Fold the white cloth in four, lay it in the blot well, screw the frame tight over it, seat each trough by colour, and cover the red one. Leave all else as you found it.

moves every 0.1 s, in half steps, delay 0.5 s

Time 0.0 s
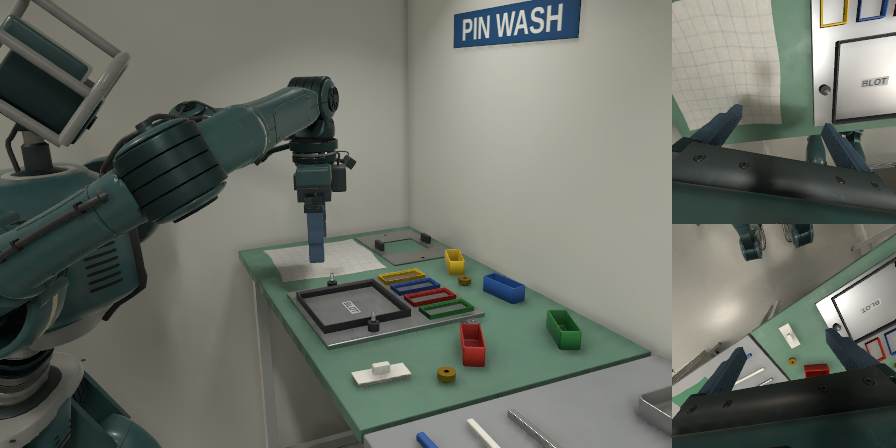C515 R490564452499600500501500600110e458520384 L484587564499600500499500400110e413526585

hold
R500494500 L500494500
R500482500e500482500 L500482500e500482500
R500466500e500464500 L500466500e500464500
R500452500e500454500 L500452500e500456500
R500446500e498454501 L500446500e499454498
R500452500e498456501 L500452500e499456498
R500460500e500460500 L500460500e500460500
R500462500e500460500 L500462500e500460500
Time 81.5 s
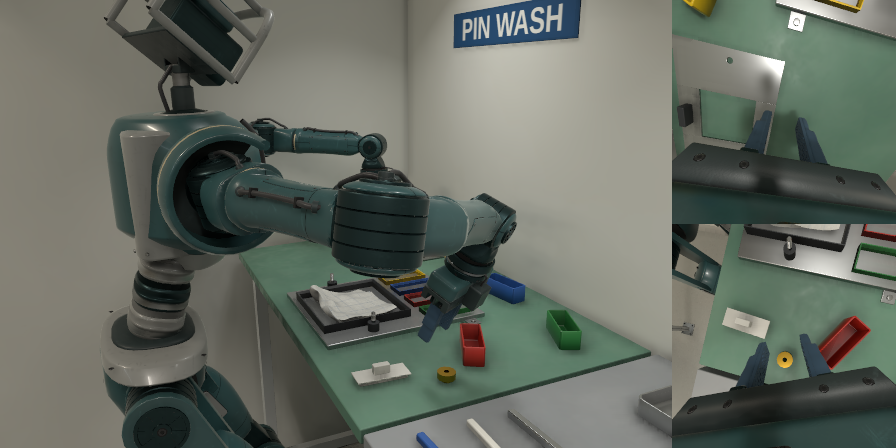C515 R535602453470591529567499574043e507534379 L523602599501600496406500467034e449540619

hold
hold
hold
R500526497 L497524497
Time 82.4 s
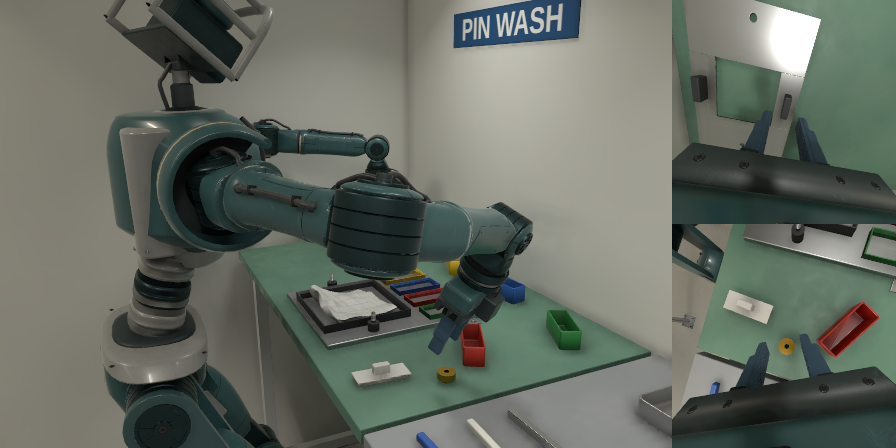C515 R537604449469591528565499576043e507535378 L526605613500600500406500467034e450542618

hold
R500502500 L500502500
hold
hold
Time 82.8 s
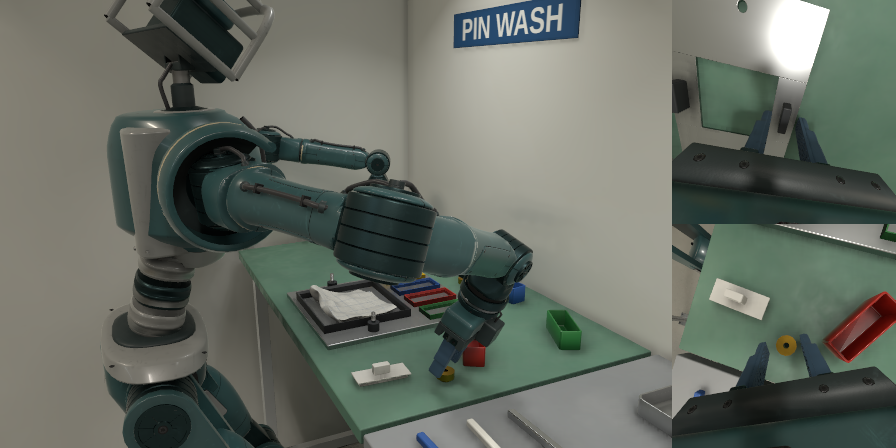C515 R537615448468591527564499577043e509537380 L525616612499600500406500466034e451546617

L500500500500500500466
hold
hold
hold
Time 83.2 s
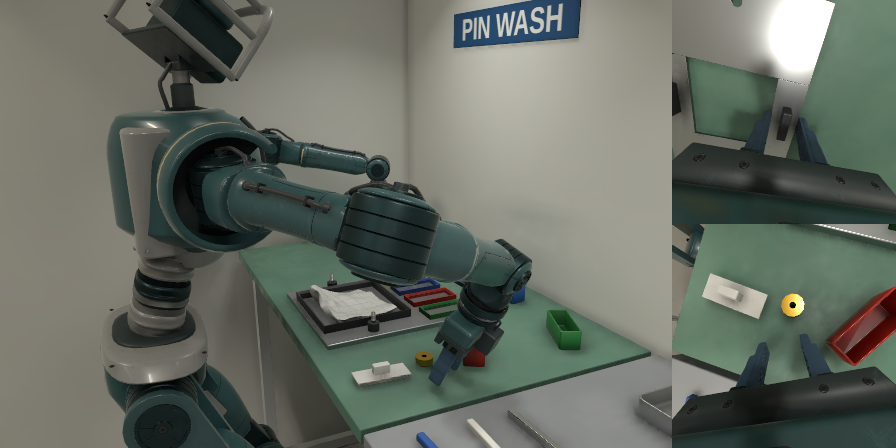C515 R537617448468591527564499577043e510537380 L525618612500600501406500466034e452547617

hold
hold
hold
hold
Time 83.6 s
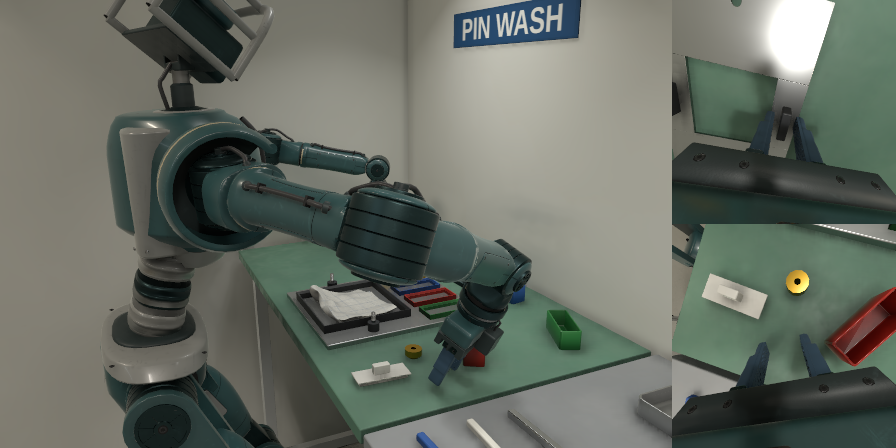C515 R537617448468591527564499577043e510537380 L525618612500600501406500466023e451547617

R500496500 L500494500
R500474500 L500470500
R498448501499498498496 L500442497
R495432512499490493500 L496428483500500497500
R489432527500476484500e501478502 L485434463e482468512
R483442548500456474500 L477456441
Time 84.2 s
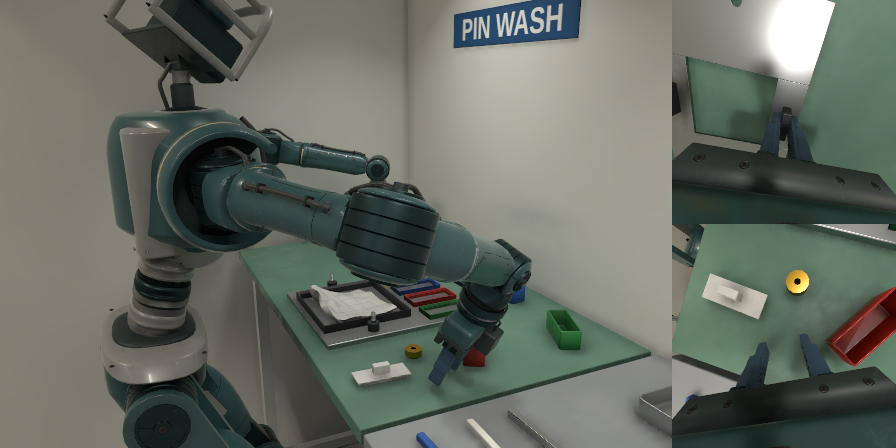C515 R537617448468591527564499577043e510537380 L525618612500600501406500466011e451547617

R477454563497442468500 L472478425
R476460572496434467500 L470490416
R476460572495432468500 L468492415
R473460571491432471500e553456568 L468492415
